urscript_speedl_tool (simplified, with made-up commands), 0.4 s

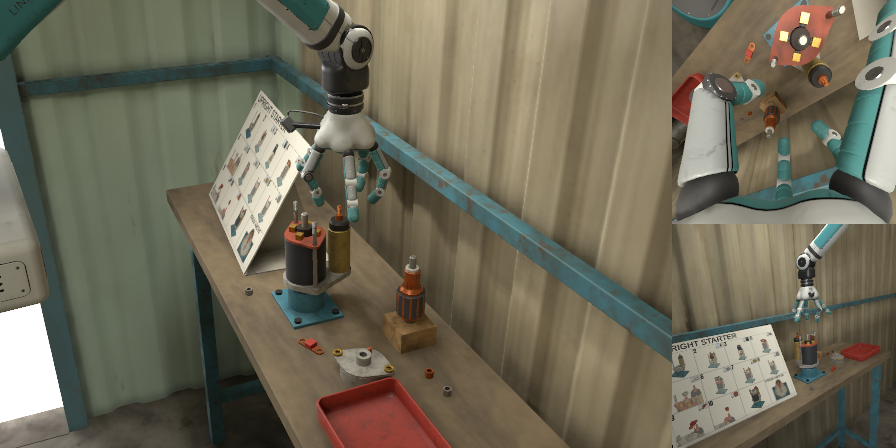R 16 500 1099, 1 100 -1, 92 0 40, 77, tips 0 -47 147, 113 -37 129, 27 38 146, -27 38 146, -112 -36 130. Camera 757, 0 45 89, 100 0 0

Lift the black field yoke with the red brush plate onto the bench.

speedl(in_tool([0.141, -0.109, 0.125, 0.00, 0.00, 0.00]), a=5)
rq_move(110)
set_thumb([0.000, -0.004, 0.000])
set_index([0.000, 0.000, 0.000])
set_middle([0.003, 0.002, 0.000])
set_ring([-0.003, 0.002, 0.000])
set_little([0.000, 0.000, 0.000])
